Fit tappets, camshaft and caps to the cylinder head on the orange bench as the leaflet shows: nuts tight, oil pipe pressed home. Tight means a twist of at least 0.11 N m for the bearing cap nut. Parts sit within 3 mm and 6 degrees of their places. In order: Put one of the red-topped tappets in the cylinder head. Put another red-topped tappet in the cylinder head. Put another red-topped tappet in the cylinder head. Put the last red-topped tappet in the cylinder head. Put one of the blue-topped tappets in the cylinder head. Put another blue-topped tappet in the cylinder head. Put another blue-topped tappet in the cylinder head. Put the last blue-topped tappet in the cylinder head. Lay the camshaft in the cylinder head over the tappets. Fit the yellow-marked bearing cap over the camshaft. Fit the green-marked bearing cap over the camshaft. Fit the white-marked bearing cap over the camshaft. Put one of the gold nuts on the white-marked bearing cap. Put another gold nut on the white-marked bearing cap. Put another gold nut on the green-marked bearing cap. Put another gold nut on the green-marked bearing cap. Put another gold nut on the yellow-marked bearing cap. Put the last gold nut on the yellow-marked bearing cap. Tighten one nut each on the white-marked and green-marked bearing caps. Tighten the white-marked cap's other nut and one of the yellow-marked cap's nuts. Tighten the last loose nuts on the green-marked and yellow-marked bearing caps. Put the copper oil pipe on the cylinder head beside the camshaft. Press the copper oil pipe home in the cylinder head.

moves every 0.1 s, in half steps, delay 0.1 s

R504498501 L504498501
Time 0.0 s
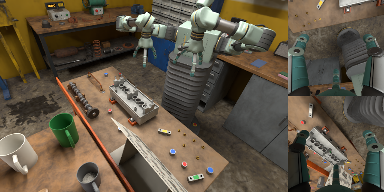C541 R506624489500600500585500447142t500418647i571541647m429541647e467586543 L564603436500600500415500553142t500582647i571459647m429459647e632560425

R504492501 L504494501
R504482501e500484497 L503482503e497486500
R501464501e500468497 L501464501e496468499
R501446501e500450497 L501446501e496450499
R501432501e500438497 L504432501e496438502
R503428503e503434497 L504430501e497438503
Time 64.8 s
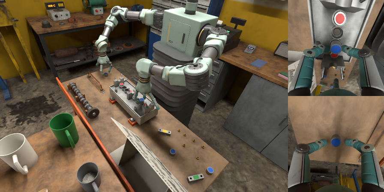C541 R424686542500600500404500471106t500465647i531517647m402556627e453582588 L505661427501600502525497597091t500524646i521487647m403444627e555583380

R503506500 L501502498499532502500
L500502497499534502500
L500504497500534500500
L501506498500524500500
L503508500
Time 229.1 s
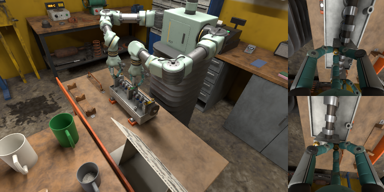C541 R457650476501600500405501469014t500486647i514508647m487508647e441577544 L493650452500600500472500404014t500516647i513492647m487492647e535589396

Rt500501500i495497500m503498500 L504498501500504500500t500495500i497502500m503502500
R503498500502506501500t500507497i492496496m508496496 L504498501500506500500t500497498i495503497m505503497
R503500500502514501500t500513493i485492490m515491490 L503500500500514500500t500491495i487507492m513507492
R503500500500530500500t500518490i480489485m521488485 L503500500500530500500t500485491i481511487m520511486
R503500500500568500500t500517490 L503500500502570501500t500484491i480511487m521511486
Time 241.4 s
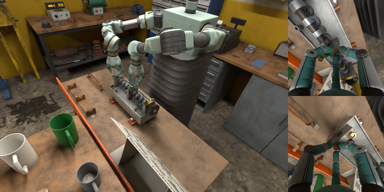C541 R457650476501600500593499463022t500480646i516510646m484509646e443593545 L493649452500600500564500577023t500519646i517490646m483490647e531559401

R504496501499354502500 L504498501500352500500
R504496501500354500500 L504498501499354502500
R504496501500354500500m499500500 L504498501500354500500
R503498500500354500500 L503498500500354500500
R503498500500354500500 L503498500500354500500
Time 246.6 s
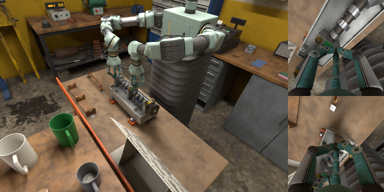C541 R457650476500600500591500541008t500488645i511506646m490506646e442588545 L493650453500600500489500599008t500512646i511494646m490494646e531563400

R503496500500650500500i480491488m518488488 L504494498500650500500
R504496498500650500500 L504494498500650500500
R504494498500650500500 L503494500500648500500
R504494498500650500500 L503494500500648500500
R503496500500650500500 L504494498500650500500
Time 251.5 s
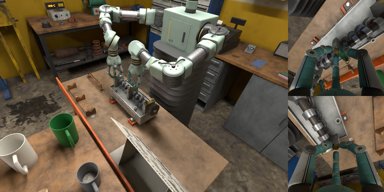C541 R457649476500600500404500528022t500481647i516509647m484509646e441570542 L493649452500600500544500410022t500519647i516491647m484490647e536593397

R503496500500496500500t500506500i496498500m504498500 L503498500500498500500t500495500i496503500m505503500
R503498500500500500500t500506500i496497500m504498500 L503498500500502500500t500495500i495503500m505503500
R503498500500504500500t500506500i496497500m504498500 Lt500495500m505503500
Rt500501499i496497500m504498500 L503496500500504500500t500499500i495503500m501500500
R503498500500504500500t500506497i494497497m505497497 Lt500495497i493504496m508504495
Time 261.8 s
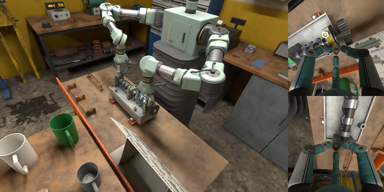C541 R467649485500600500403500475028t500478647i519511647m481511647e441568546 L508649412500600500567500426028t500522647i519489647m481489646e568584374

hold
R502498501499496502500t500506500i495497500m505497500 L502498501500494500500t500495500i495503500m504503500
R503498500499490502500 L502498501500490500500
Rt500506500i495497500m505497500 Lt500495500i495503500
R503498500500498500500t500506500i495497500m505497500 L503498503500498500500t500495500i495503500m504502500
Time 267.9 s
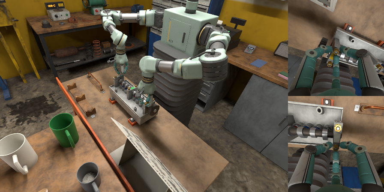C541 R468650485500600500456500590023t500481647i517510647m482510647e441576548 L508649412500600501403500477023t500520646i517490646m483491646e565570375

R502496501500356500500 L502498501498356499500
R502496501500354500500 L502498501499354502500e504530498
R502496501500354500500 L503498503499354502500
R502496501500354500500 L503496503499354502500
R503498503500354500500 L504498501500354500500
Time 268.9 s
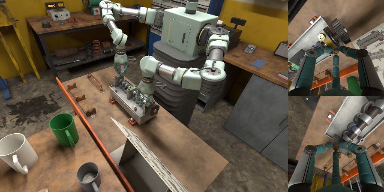C541 R468650484500600500437500423023t500481647i517510647m482510647e442563544 L508649412500600500562500421023t500520646i517490646m483491646e568584374

hold
R502498501
hold
R502498501500500500500t500506500i495497500m505498500 L502498501500500500500t500495500i496503500m504502500
R502498501500496500500 L502498501500496500500
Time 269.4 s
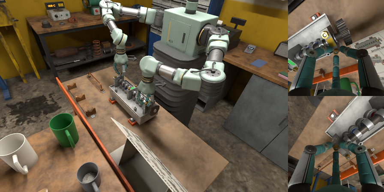C541 R468650485500600500440500420022t500482647i516509647m483509647e442563544 L508649412500600500565500424021t500519646i516490647m484491646e567584374

Rt500506500i495497500m505497500 Lt500495500i496503500m504502500
R502496501500498500500t500506500i495497500m505497500 L503498503500498500500t500495500i496503500m504502500
R503496500500502500500t500502500i495497500m505497500 L503498503500502500500t500495500i496502500m504502500
R503496500500504500500t500502499i498499499m502499499 Lt500501500i495503500m504502500
R502498501500504500500t500508496i491495495m509495495 L502498501500504500500t500497498i496502498m504502498
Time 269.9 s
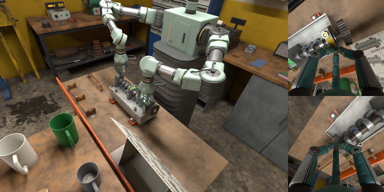C541 R468650485500600500441500419011t500486648i512507648m488507648e442563544 L508649412500600500566500425011t500514647i512493647m488493647e567584374

Rt500515492i484491489m516491489 Lt500490495i489507493m511506493
R502498501500524500500 L502498501500526500500t500484492i482510488m518510488
R503496500500568500500t500513493m514492491 L502496501500570500500t500483491i481511486m519511487
R503496500500612500500 L502496501500614500500
R502496501500638500500i486492491 L502496501502640501500i482512487
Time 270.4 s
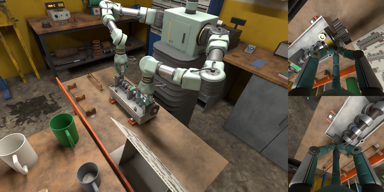C541 R468650485500600500419500442009t500488647i511506647m489506647e441565545 L508650412500600500538500408008t500512646i510494646m489494646e567582374

R502496501499648502500t500513493i485491490m515491490 L502496501502648501500
R502496501499650502500t500515492i483490489m517490489 L502496501502650501500
R502496501500650500500t500516491i480489487m518489488 L502496501500650500500
R502496501500648500500t500517491m519488487 L502496501500650500500e490460502
R502496501500648500500 L502496501500650500500
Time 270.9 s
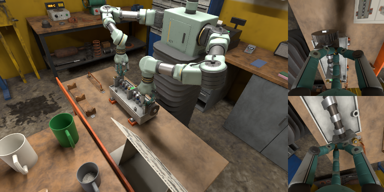C541 R468650485500600500410500544008t500488647i511506647m490506646e441573548 L508650412500600500437500423008t500512646i510494646m489494646e565574374

R502496501500648500500 L502494501502650501500
R502496501500650500500 L502496501502650501500
R502496501500650500500 L502496501502652501500
R502496501502650501500 L502496501500652500500
R502496501500648500500 L502494501500652500500
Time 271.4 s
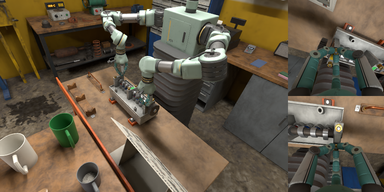C541 R467650484500600500497500600008t500489647i511506647m489506646e442581549 L508650412500600500402500521008t500512646i510494646m489494646e564567375

R503494503500648500500 L502494501500650500500
R503494503500648500500 L502496501500650500500
R503494503500650500500 L502496501500650500500
R503496503500650500500 L502494501502650501500
R503496503500650500500 L502494501502650501500
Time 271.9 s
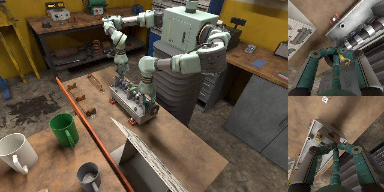C541 R467650485500600500587500550008t500488647i511506647m489506646e443590551 L508650412500600500474500597008t500512646i510494646m489494646e561560377

R503494503500648500500 L502494501500650500500
R503494503500648500500 L502494501500652500500i483513488m520510487
R503494503500648500500 L502494501500652500500
R504494501500648500500 L502494501500652500500
R504494501501648498500 L502494501500650500500
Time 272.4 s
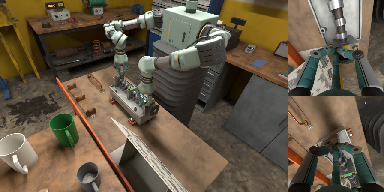C541 R467650485500600500585500447008t500489647i511506647m489506646e445599551 L508650412500600500574500567008t500512646i510494646m489494646e559555379

R503494500500628500500 L502494501500628500500
R503494500500582500500 L502494501500582500500
R503494500500538500500 L502494501500538500500
Rt500512493i485491490m514490491
Rt500512494i485492492m513491492
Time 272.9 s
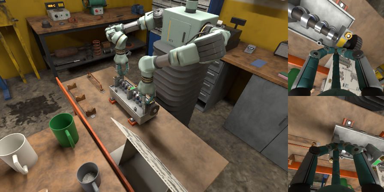C541 R467650485501600500542500409008t500488647i511506647m489506646e447604551 L508650412500600500599500515008t500512646i511495646m489494646e558553380

Ri485492491
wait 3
R503492500
hold
hold
R503492500500498500500t500511494i487493492m512492493 Lt500487493i486510490m515509490e496496505
R503492500500494500500t500504498i495497498m505497498e493486497 L502494501502494501500t500495498i494504497m506503497
R503492500499484502500t500499500i501500500m499500500e490476497 L502494501499484502500t500501500i501500500m499500500
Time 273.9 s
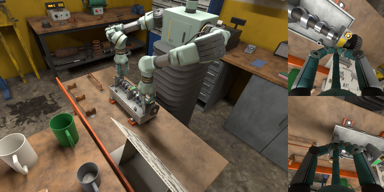C541 R467650485501600500543500410009t500487647i511506647m489506647e447604550 L508650412500600500599500516009t500513647i511495646m489494646e558552381

R503492503499470502500t500498500i502501500m498501500 L503494500500468500500t500502500i502499500m498499500
R503494503500432500500t500497499i503502499m497502499 L504496501500432500500t500502500i503498500m498498500
R503498503500396500500t500497499i503502499m496503499 L504498501500394500500t500503499i503498500m497498500
R502498501500368500500t500495500i504503500m495503500 L504498501500366500500t500504499i504497500m496497500
R503498500500358500500t500496500m497502500 L504498501500356500500
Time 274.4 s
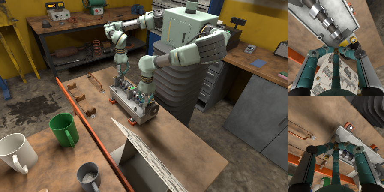C541 R467649485500600500582500443019t500482647i515508646m484508646e444597551 L508649412500600500577500564018t500518646i515492646m485492646e559554380

R503498500500354500500 L503498500500354500500t500502500i502498500
R503498500500354500500 L502498501499354502500
R503498503500354500500 L503498500499354502500
R503496503500354500500 L503498503499354502500
R503496503500354500500 L503498503500354500500
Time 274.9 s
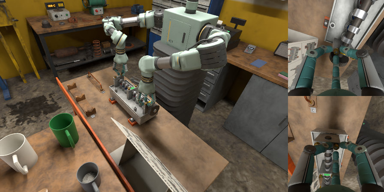C541 R468649485500600500590499544023t500480647i517510647m483509646e442588550 L508649412500600500482500598023t500520646i517491646m483490646e562559377

R503496500499354502500 L503498503500352500500
R503498500499354502500 L503498500500352500500e504524495
R503498500500354500500 L503498500500354500500
R502498501500354500500 L502498501500354500500
R502496501500354500500 L503498503500354500500
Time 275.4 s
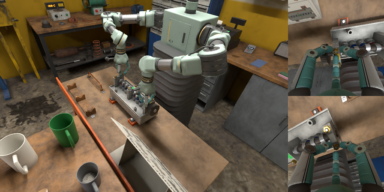C541 R468649485500600500505500600023t500480647i517510647m483509646e441579549 L508649412500600501405500532023t500520646i517491647m483490646e563565376

R502496501500356500500 L502498501500356500500
R502496501500356500500 L504498501500358500500
R503498500500358500500 L503498500498358499500
R502498501500356500500 L504498501498356499500
R503498500500354500500 L503498503498354499500
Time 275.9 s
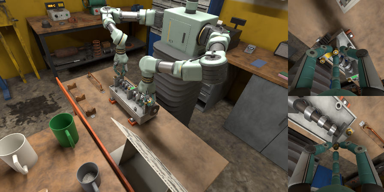C541 R468649484500600500416500554023t500480647i517510647m483509646e441572547 L508649412500600500425500434023t500520646i517491647m483490646e565572375

R502496501500354500500 L502498501499354502500
R503496503500354500500 L502498501499354502500
R503498503500354500500 L502498501500354500500
R504498501500354500500 L503498503500354500500
R503498500500358500500 L503498503500358500500
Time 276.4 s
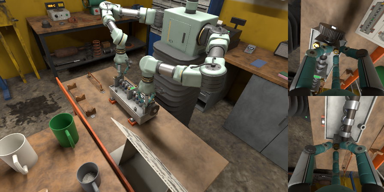C541 R468649485500600500412500452023t500480647i517510647m483509646e441565545 L508649412500600500521500402023t500520646i517491647m483490646e567580374

R502496501500396500500 L503498500500396500500
R502496501500442500500 L503498500500442500500
hold
R502498501
hold
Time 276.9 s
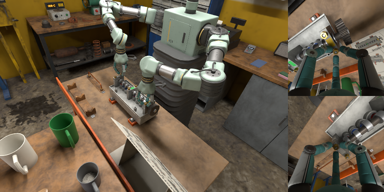C541 R468649485500600500443500418023t500480647i517510647m483509646e442562544 L508649412500600500563500422023t500520646i517491646m483490646e568584374

hold
R503500503500498500500t500505500i495497500m504498501 L502498501500498500500t500496500i496502500m504502500
R504502501500496500500 L502498501500494500500
Rt500505500i495497500m504498500 L500498503500496500500t500495500i496502500m504502500
R502500501500500500500t500505500i495497500m506497500 L503498503500500500500t500496500i496502500m504502500
R502500501500504500500t500505500i495497500 L503498503500504500500t500496500i496502500m504502500
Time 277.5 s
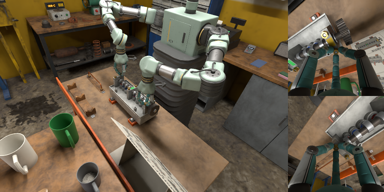C541 R468650485500600500444500417013t500486647i512507647m487507647e442562544 L508649412500600500564500423013t500515647i513493647m487493646e567584374

Rt500503500i499499500m501500500 Lt500501500i496503500m504503500
R502498501500504500500t500506497i491495495m508495495 L502498501500504500500t500497499i496502498m503502498
R502498501500510500500t500512493i484491489m516491489 L502498501500512500500t500491495i489507493m511507493
R502498501500550500500t500516490i478488484m521488485 L502498501500550500500t500484492i483510488m518510488e496478499
R502498501500596500500i479488485m520488486 L502498501500596500500t500484492i481511487m520511487
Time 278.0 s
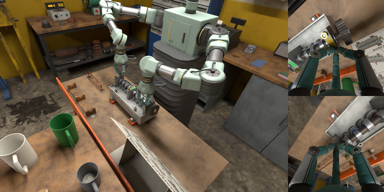C541 R468650485500600500437500423008t500488646i511506647m489507646e442563544 L508650412500600500557500418009t500513646i510494646m489494646e567583374

R502496501499632502500m519488487 L502496501499632502500t500485492
R502496501499646502500t500515492 L502496501499646502500
R502496501500648500500i479489486 L502496501500648500500i482512487
R502496501500650500500 L502496501500650500500
R502496501500650500500 L502496501500650500500
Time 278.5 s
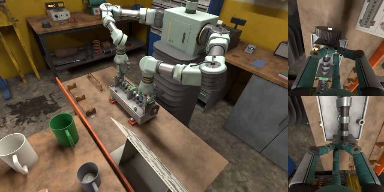C541 R467650484500600500401500512008t500488646i510505647m489506646e441570546 L508650412500600500461500408008t500513646i510494646m490494646e566575374

R503496503500650500500 L502496501502650501500
R503496503500650500500 L502496501500650500500
R503496503500650500500 L502496501500650500500
R504496501500650500500 L502496501500650500500
R504496501500650500500 L502496501500650500500
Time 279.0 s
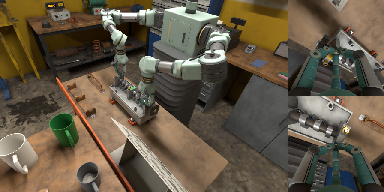C541 R467650485500600500465500594008t500488646i510506647m489506646e441578549 L508650412500600500400500492008t500513646i510494646m490494646e564568375

R504496501500650500500 L502496501500650500500
R504496501500650500500 L502496501500650500500
R504496501500648500500 L502496501502650501500
R503496500500648500500 L502496501500650500500
R503496500500648500500 L500496503500650500500
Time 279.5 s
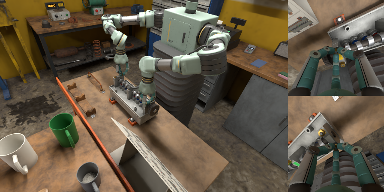C541 R467650485500600500567500575008t500488646i510505647m489506646e442587550 L508650412500600500447500585008t500512646i510494646m490494646e562562377

R503496500500650500500 L500494503500650500500
R503496500500650500500 L502496501501650498500e484470513
R503496500500650500500 L502496501501650498500
R503496500500650500500 L502496501500650500500
R503496500500650500500 L503494503500650500500
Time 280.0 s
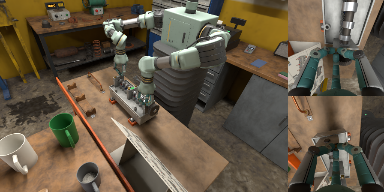C541 R467650485501600500597499475008t500488646i511505647m489506646e444596551 L508650412500600500551500586008t500513646i510494646m489494646e560556379

R503496500500650500500 L503494503500650500500
R502496501500642500500i479491486m518488488 L502494501500642500500
R502496501500600500500 L502496501500600500500
R502496501500554500500 L502494501500554500500
hold
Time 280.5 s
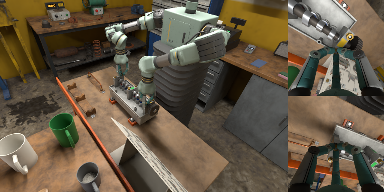C541 R468650485501600500544499410008t500488646i510506646m489506646e446604551 L508650412500600500599500517008t500513646i510494646m489494646e558552381

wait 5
L502492501
hold
Li483512488
hold
hold
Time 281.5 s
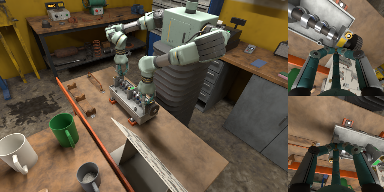C541 R468650485501600500542499409008t500488646i510506646m489506646e447604551 L508650412500600500599500516008t500513646i510494646m490494646e558552381

R502494501499498502500t500508496i489495494m510494494 L503492503500498500500t500492496i491506494m510505494
R502492501499494502500t500501500i499500500m501500500 L503492503500494500500t500499500i499500500m500500501
R503492500500486500500t500498500i501501500m499501500 L503492503500486500500t500501500i501499500m499499500
R503494500500470500500t500497500i502501500m498501500 L503494503500470500500t500502500i502499500m498499500
R503496500502434501500t500497499i502501499m497502499 L503496500500434500500t500503499i503498500m497498499
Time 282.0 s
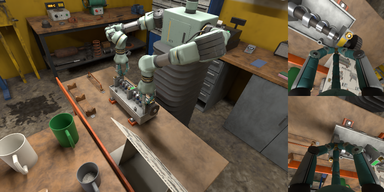C541 R467649484501600499549499413013t500485647i512507647m488507647e446603551 L508649412500600499597500523012t500515647i511494646m488493647e558552381

R503498503502398501500t500495499i505503499m495502499 L503500500500398500500t500505499i505497500m495497499
R503498503500374500500t500496500m496502500 L503498500500374500500t500504500m496498500
R503498503500364500500 L504498501500364500500i503498500
R503496500500362500500 L504498501500362500500
R503496500500360500500 L504498501499360502500i501499500m499499500
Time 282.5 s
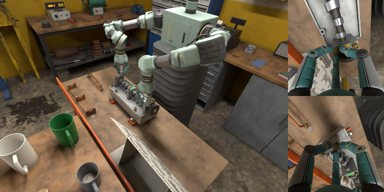C541 R467650485500600500598500479023t500481646i517510646m483509646e444595551 L508649412500600500547500588022t500520646i516491646m483491646e560556379

R503496500500360500500 L504498501499360502500e505520494
R502498501500360500500 L503498500499360502500
R503498503500360500500 L502496501500360500500
R503496503500362500500 L502496501500360500500
R504496501500362500500 L503496503500360500500
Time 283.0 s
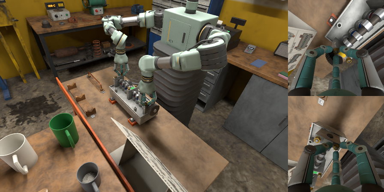C541 R468650485500600500569500572023t500481646i517510646m483509646e442586550 L508649412500600500450500587023t500520646i517490646m483490646e562560377

R503496500500362500500 L503496503499360502500
R503496500500360500500 L503498503499360502500
R502496501500360500500 L503498500500360500500
R502496501500360500500 L503498500500360500500
R502498501500360500500 L503496500500360500500
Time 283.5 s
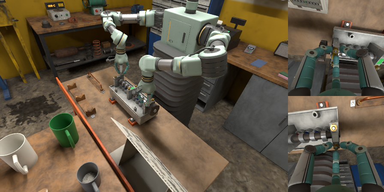C541 R467649485500600500475500597023t500481646i517510646m483509646e441578548 L508649412500600500400500503023t500520646i517490646m483490646e564566375

R503498500500360500500 L503496503500360500500
R502498501500360500500 L503496503500360500500e501526498
R502496501500360500500 L502496501500362500500
R502496501500368500500 L502496501498368499500
R503498503500406500500 L502498501500406500500
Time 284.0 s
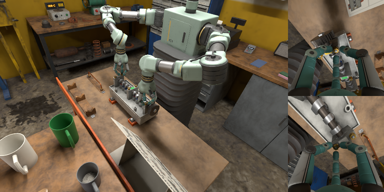C541 R467649485500600500405500530023t500481646i517510646m483509646e441571547 L508648412500600500444500417023t500520646i517490646m483490646e565572374

R503498503500450500500 L503500503500448500500
L503498500
hold
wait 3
R503498500
R503500500 L502500501
